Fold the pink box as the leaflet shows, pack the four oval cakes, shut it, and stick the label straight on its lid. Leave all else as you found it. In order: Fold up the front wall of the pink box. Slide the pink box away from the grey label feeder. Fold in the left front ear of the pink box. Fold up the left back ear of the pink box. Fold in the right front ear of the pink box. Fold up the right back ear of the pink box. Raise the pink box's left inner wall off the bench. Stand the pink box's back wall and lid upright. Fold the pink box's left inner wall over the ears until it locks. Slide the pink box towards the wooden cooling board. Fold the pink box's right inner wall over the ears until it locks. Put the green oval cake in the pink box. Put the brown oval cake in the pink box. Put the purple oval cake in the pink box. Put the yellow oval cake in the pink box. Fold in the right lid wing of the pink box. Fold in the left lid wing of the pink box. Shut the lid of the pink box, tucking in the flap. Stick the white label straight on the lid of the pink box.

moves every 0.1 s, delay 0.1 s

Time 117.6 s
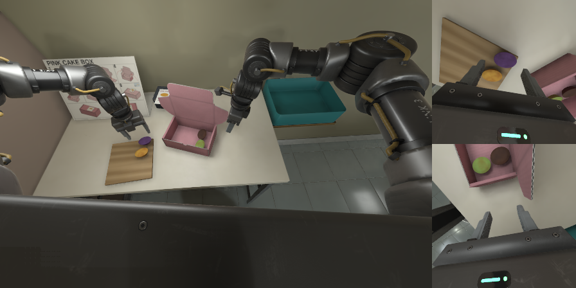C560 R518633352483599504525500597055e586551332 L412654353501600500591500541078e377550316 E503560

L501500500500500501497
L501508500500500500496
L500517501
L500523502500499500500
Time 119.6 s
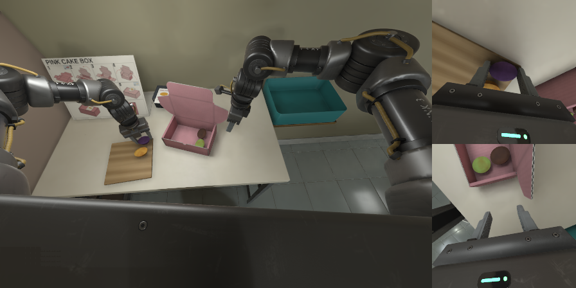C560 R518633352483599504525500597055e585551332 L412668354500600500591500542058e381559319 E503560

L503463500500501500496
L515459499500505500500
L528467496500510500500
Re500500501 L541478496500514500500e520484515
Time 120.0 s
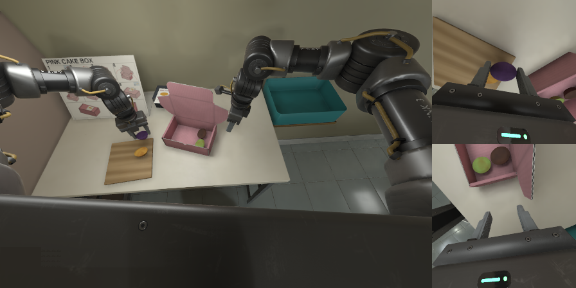C560 R518633352483599504525500597055e585551332 L418653354500600500593500535055e380550319 E503560

L548487497499516500500e528490520
L553492497499517500500e534494522
L554492496500517500500e539494522
L554492495500517500500
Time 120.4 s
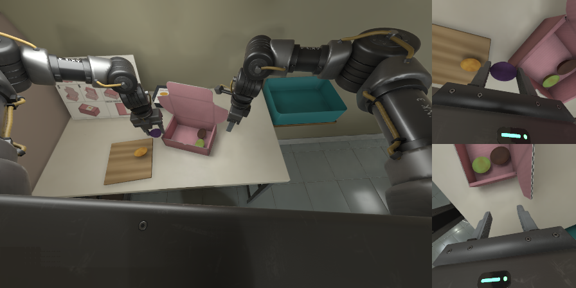C560 R518633352483599504525501597055e585551332 L439649352500600500599500512055e394546328 E503560

L554492495500517500500
L552499495500516500500
L548505497500516499500
L531523498500515499500
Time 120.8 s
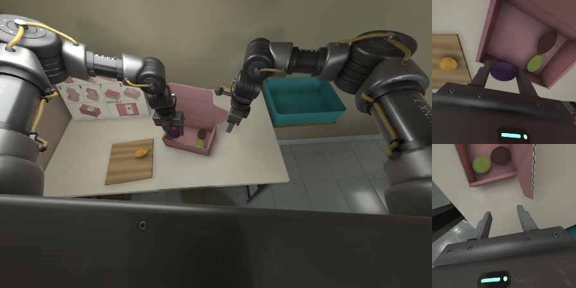C560 R517634352483599504525500597055e585552332 L461649351500600500599500488055e411548335 E503560

L514539499500513500500
L502547500500508500500e513531502
L499544500e508528500
L499531500
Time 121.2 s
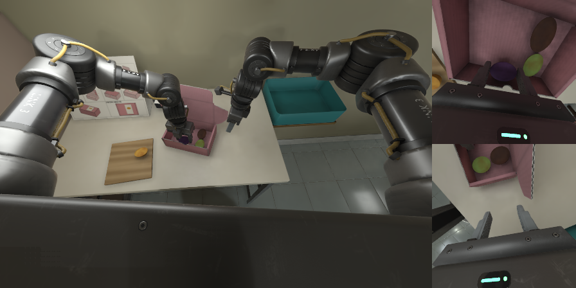C560 R518633352483599504525500597055e585551332 L465665350500600499597500475055e418559337 E503560

L500515500501500500517
L500506500
L500501499500500500500
hold
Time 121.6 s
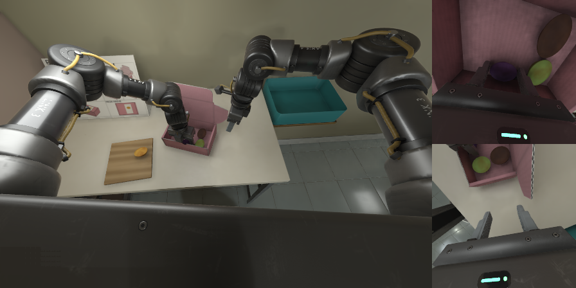C560 R517633352483599504525500597055e585551332 L464669350500600500597500475072e419562337 E503560

L500500500
hold
hold
hold
L500485500
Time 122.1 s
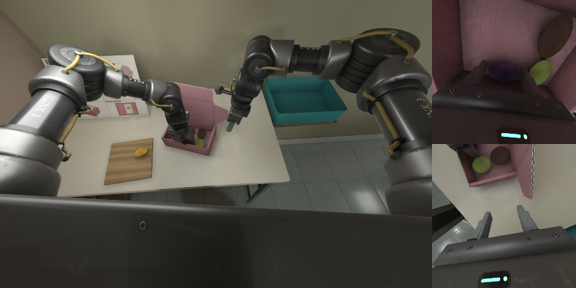C560 R517633352483599504525500597055e585551332 L464670350500600500597500475072e419562336 E503560

L500471500500498500500
L500464500500490499500
L499465499501480499489
L493466498501467498500
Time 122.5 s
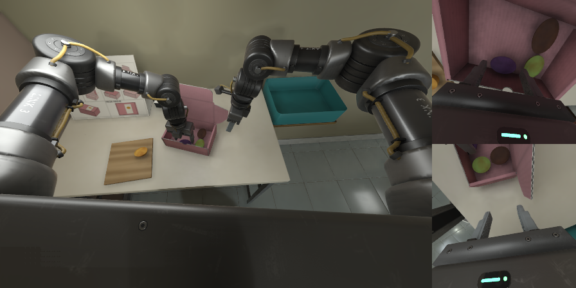C560 R517633352483599504525500597055e585551332 L464658350501600500599499485072e415553336 E503560

L486469497501457497500e472483493
L475480494500453496500
L466490491500452496500
L460497489499451496500
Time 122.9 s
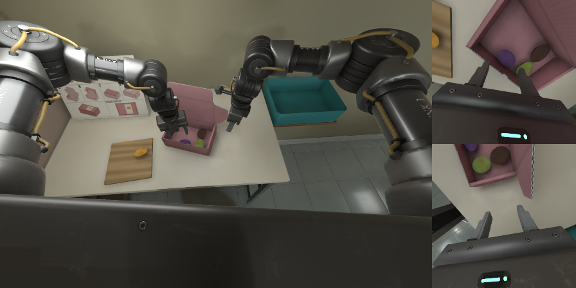C560 R517633352483598504525501597055e585551332 L457647348504600503589495545061e399550331 E503560

L460499490499452495500
L460500490498452495500e455504473
L461500489498452495500e457501471
L461499489498452494500
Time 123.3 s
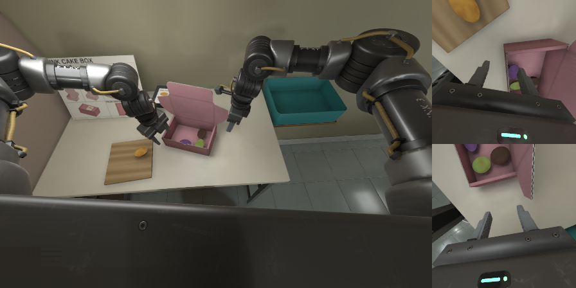C560 R518633352483599504525500597055e585551332 L440647344508599506539491592061e381551320 E503560

L461499490497452494500
L461500490496453493500
L463500490496455493500
L464501491497462495500
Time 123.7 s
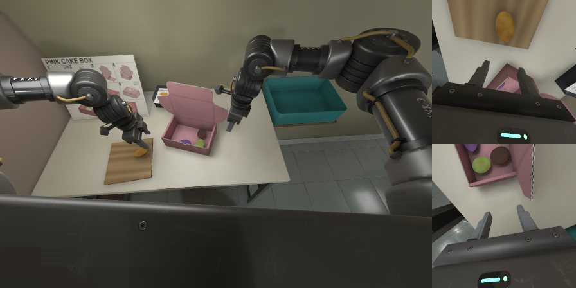C560 R518632352483599504525500597055e585551332 L424646340513599509470495595061e365554304 E503560

L467504491497472496500e478500470
L476513494498485498500
L484520497
L492516499
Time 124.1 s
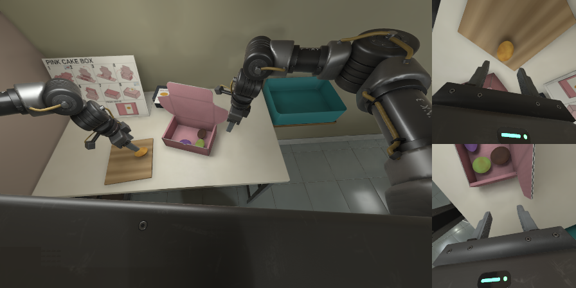C560 R518633352483599504525500597055e585551332 L412651337514598510439501579061e359556295 E503560

L497506501
hold
hold
hold
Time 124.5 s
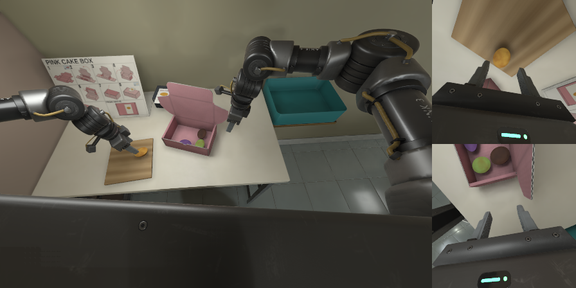C560 R518633352483599504525500597055e585551332 L410653336514599510440500580061e359557295 E503560

hold
L502508498500503500497
L504517497500506500496
L505523497500507500500
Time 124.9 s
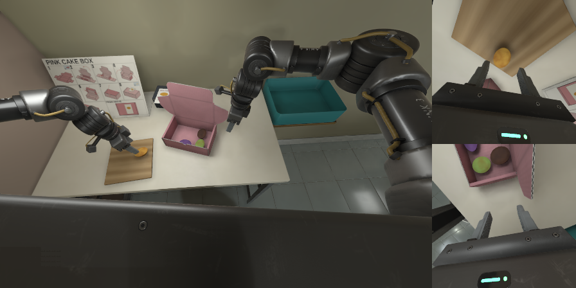C560 R518633352483599504525500597055e585551332 L411656336514599509442501581061e359558296 E503560

L505526499501506500500
L504524501501503500497
L503520501500501500500
L502511501500500500497
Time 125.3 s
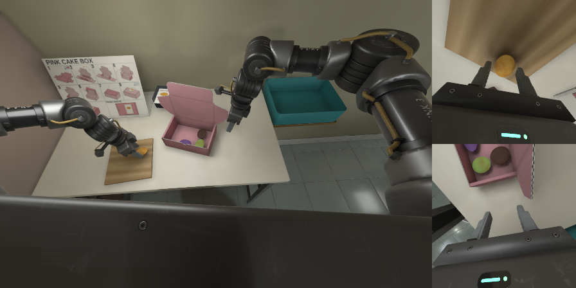C560 R518633352483599504525500597055e585551332 L412666336515598509447500585054e362564298 E503560

L501504500
L500500500500500500497
hold
L500499500500500500497
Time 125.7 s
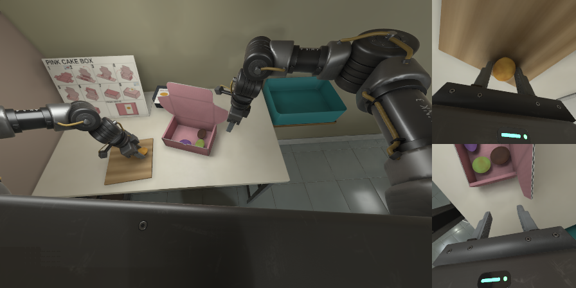C560 R518633352483599504525500597055e585551332 L413668336515598509448500585048e362565299 E503560

hold
L500500500500500500497
hold
hold
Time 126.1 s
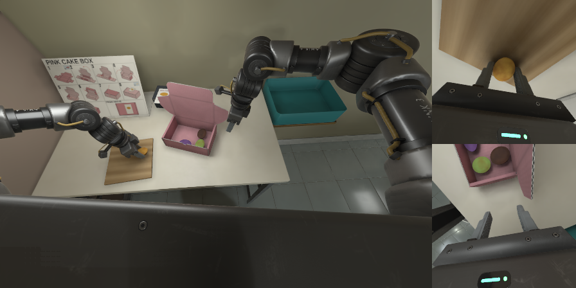C560 R518633352483599504525500597055e585551332 L413668336515598509448500585043e362565298 E503560

L500499500500500500497
hold
hold
hold
L498481499500500500497e495486497
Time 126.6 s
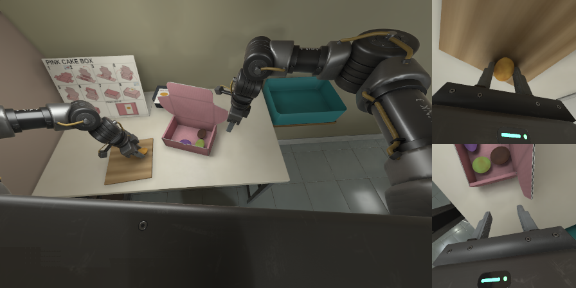C560 R518633352483599504525500597055e585551332 L413668336515598509448500585040e362564298 E503560

L499464499500499500496
L510460504500496500500
L523468510500491500500
L535479517500487501500
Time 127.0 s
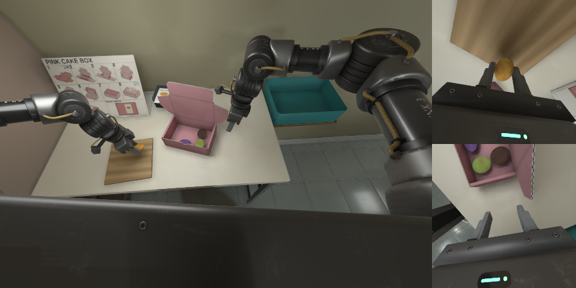C560 R518632352483599504525500597055e586551333 L415654337515598510444500583037e362557300 E503560

L543489521499485501500
L548493524499484500500
L548493524499483500500e542497540
L549492524500483500500
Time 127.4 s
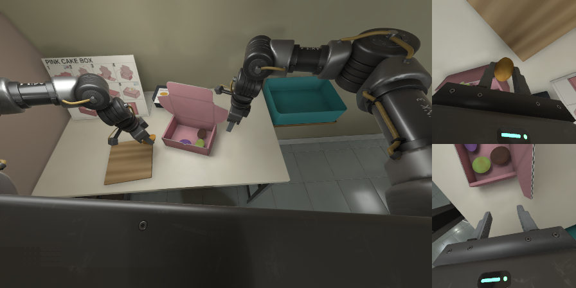C560 R518633352483599504525501597055e585551332 L433649346512599512427501568037e377556316 E503560

L548492523500484501500
L549493523500483500500
L548494524501483500500
L545501523501483500500
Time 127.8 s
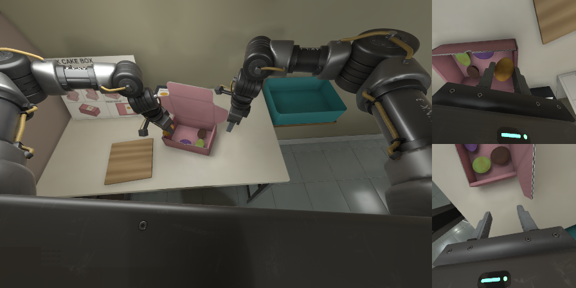C560 R517633352483599504525500597055e585551332 L453646356508599514413500548037e397556329 E503560

L541509521501484500500e546508518
L526525515501486499500e535515511
L511538510501489499500e519525503
L502545506501494500500e512531499
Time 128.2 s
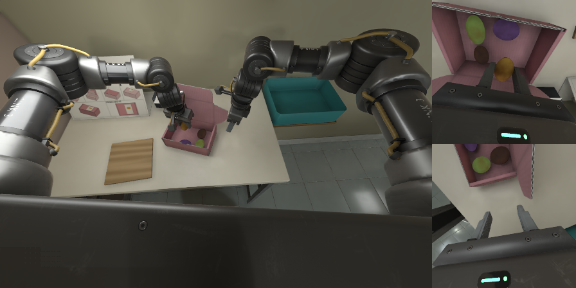C560 R517633352483599504525500597055e585551332 L467653364505599516404500528037e411563335 E503560

L500543505501498500500e509529497
L500531503e506520497
L500516501500500500517
L500506500
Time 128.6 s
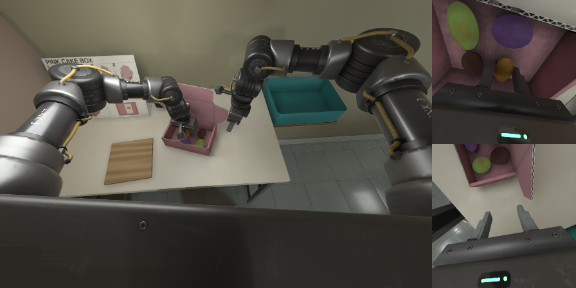C560 R518633352483599504525500597055e585551332 L468669366504598517403500524037e416572333 E503560

hold
hold
hold
hold
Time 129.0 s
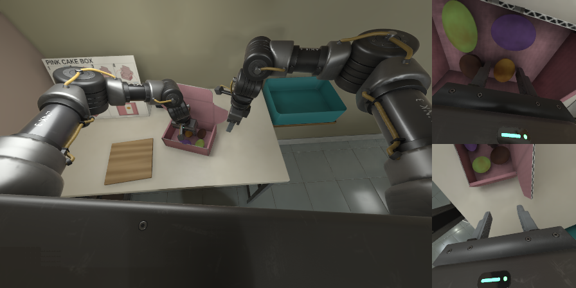C560 R518633352483599504525500597055e585551332 L468670366504599517403500524054e415572334 E503560

hold
R509500520 L500487499
R517500541 L499475498500503500500
R518500554 L499469497499517502500
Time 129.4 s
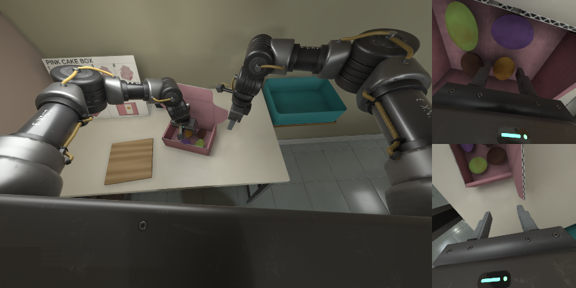C560 R521633361483599504525501597055e585550332 L468665366504598517403500526054e414569334 E503560

R510500553 L500469496498532503512
R487500542 L499467497497541504500e497467504
R466500526501500500500e450497504 L497468496497543504500e499465503
R470499512 L491470495497543503500
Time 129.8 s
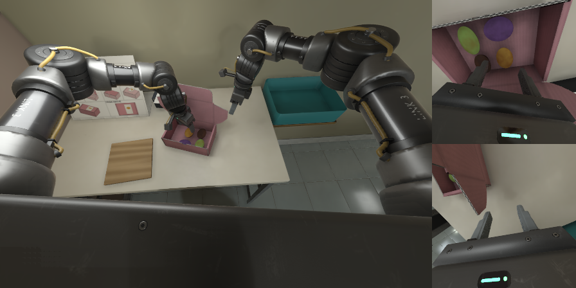C560 R517633378483598503525501597055e570549333 L467651364507599511431497572066e412556335 E503560

R487498503 L483475495497543502500
L476486495498544501500
L471499496498544500500
L469506497498543499500e480492493
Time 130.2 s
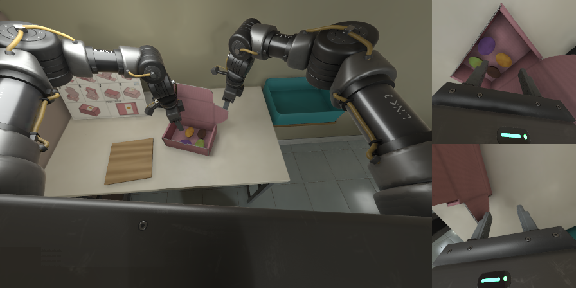C560 R514633379483598504525500597055e566549334 L458645362509600502487499599066e404549333 E503560

L468507498499540499500
L469507497500525499500
L473507496
L484504498
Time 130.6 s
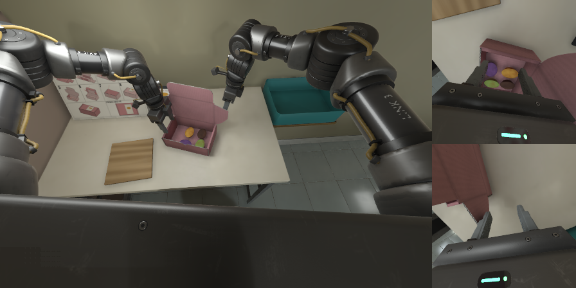C560 R514633379483598504525500597055e567549334 L445648361511599497524500597066e397548329 E503560

L495501500
hold
L500500500
L500501500
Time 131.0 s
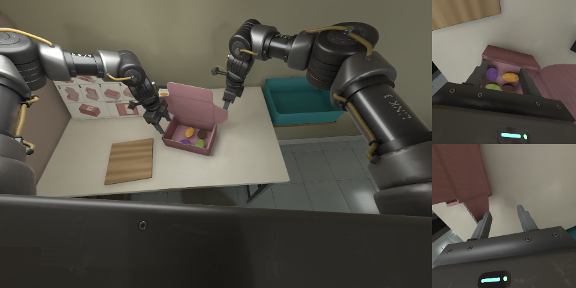C560 R514633379483598504525500597055e567549333 L444649361510599497524500597066e396548329 E503560

R500500499 L499507500500501500500
R500500498501500500500 L500514501
R500500498 L500514501
R500500497 L501510501
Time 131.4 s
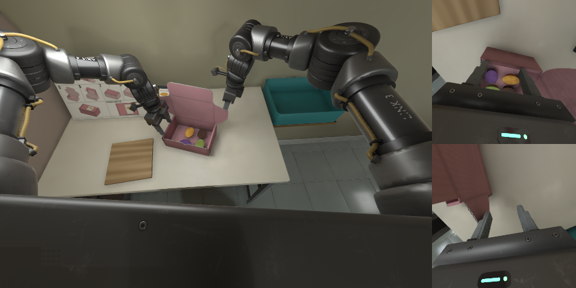C560 R514633378483598505525499597055e568549334 L443653361510599497525500597066e397551329 E503560

R498500490500500502500 L500507500
R496500481501500504500 L500507500
R492500478502500507500
R487501480502500511500
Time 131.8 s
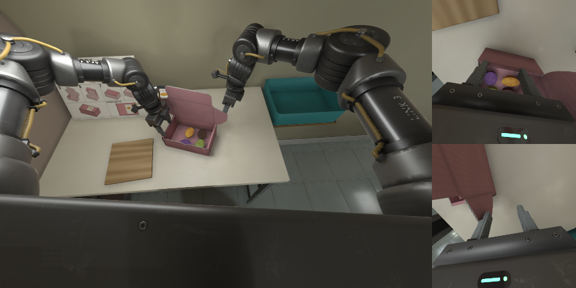C560 R512633372478597507525499597055e576551334 L443654362510599498525500597066e397552330 E503560

R481501485502500513500
R476500489503500515500
R473500494504500517500
R472500500504500518500
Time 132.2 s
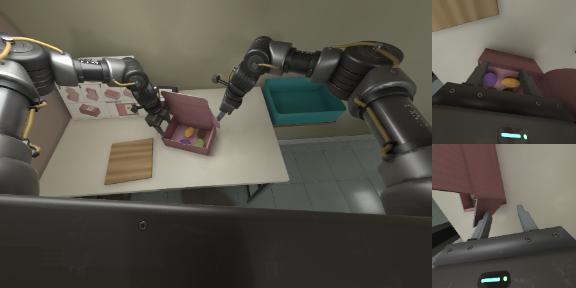C560 R504633367458590511525500597055e586559332 L443654362510599498525500597066e397552330 E503560

R474501507504500518500
R478501511504499517475 L502506499
R486500511504497515500
R494500509503494512500
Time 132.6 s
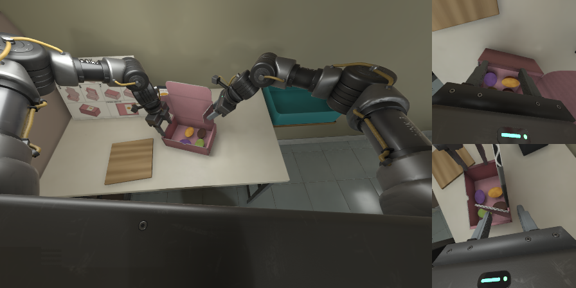C560 R495633370438577514522500597048e591569329 L443654362510599498525500597066e397552330 E503560

R499500505502495507500
hold
hold
R499500502500500500490
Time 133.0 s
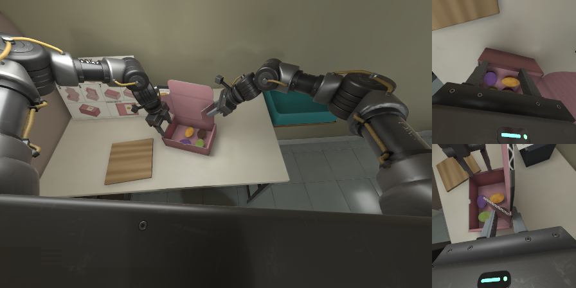C560 R495633371433573512518500598030e592571329 L443654362510599498525500597066e397552330 E503560

R500501502500500500490
R500501501499500500480
hold
R499500501500500500500
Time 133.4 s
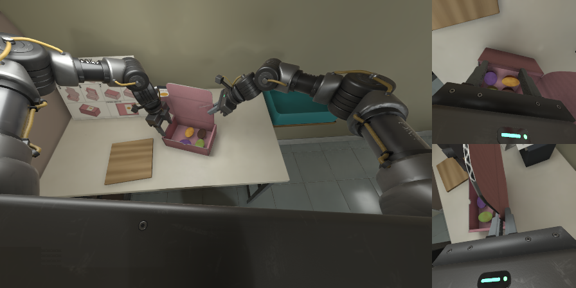C560 R495633371433573512518501598005e592571329 L443654362510599497525500597066e397552330 E503560

hold
L498504500
L493494503501500499500
L486481507502500498460
L480471515503501498460
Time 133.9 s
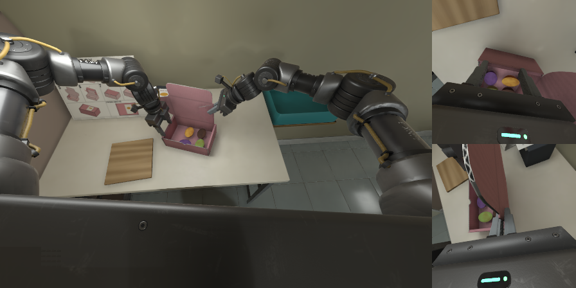C560 R495633371433573512518500598005e592570328 L442652362511599498525499597066e394550328 E503560

L476468521503501498460e487478492
R501500499 L474469531503500497460e494478495
L476471541503500497467e503483500
Re500498501 L486477549502500498500e517492510
